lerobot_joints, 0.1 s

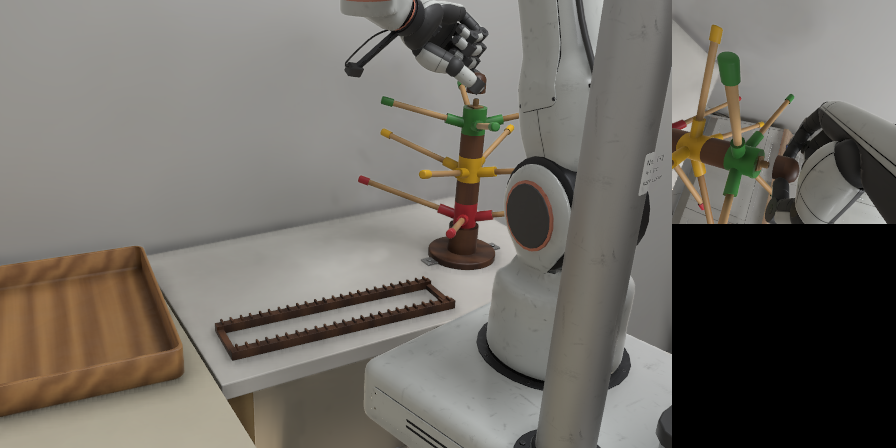R joints 15 13 107 -92 81 22, 481 -361 323, -61 -54 -58, 68 -74 -2, 14, tips 24 42 154, 25 90 156, 9 64 89, -14 60 80, -31 60 73. Torso joints 539. Base. Camera -327 658 617, 70 -59 -40, -64 -77 2
{"j1.pos": 15.4, "j2.pos": 13.0, "j3.pos": 106.6, "j4.pos": -92.0, "j5.pos": 80.7, "j6.pos": 22.2, "grip.pos": 11, "thumb_x.pos": 24.0, "thumb_y.pos": 41.7, "thumb_z.pos": 154.2, "index_x.pos": 24.8, "index_y.pos": 90.4, "index_z.pos": 156.3, "middle_x.pos": 9.2, "middle_y.pos": 64.5, "middle_z.pos": 88.6, "ring_x.pos": -14.1, "ring_y.pos": 60.4, "ring_z.pos": 79.6, "little_x.pos": -31.1, "little_y.pos": 59.7, "little_z.pos": 72.6, "t1.pos": 538.6, "forward.pos": 0.0, "left.pos": 0.0, "turn_left.pos": 0.0}

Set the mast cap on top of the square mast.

{"j1.pos": 15.4, "j2.pos": 13.3, "j3.pos": 106.8, "j4.pos": -92.2, "j5.pos": 80.5, "j6.pos": 22.8, "grip.pos": 0, "thumb_x.pos": 25.0, "thumb_y.pos": 52.5, "thumb_z.pos": 150.7, "index_x.pos": 26.0, "index_y.pos": 79.6, "index_z.pos": 151.8, "middle_x.pos": 9.2, "middle_y.pos": 64.5, "middle_z.pos": 88.5, "ring_x.pos": -14.3, "ring_y.pos": 60.7, "ring_z.pos": 79.2, "little_x.pos": -30.4, "little_y.pos": 59.3, "little_z.pos": 72.9, "t1.pos": 538.6, "forward.pos": -0.1, "left.pos": 0.0, "turn_left.pos": 0.0}
